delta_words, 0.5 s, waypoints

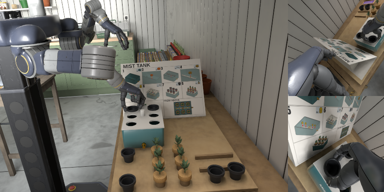R -82 437 980, 0 100 0, 90 0 43, 55, tips 15 12 124, 24 81 125, 7 82 125, -10 42 57, -22 41 52. L -167 199 1229, 0 100 0, -92 0 40, 96, tips 15 12 123, 21 -106 124, 4 -106 125, -13 -107 122, -28 -104 102. Base. Camera 560, -2 37 93, 100 6 0

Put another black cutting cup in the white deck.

R left 1 up 23 near 4 tipaway 0 open 9t500496500i500506500m500506500r500499507l500499506 L right 0 tipaway 0 B500500500
